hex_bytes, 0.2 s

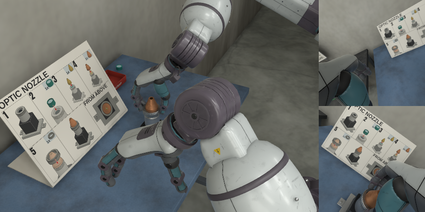R -44 733 944, 0 100 -1, -91 1 42, 49, tips 22 24 153, 34 93 155, 9 94 154. L -41 578 503, 0 100 0, 97 0 -24, 119, tips 21 14 152, 30 -130 154, 6 -130 154. Base. Camera 1674, -2 61 79, 100 3 0

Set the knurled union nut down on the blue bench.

7FF7FF7DC7EF7E87C7B5C80081F7FB8007CF7F37FE7CF7FD800800800800800800000800800800800800800800800800800800800
